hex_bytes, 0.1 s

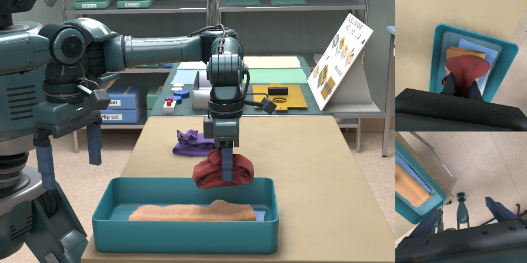R -216 370 930, 0 100 -1, -47 -1 -88, 109. L 49 461 1122, 1 100 0, -6 0 -100, 23. Base. Camera 576, -1 32 95, 100 3 0

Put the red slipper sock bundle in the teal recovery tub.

80080080080080080002680082886B800800800CED800800800
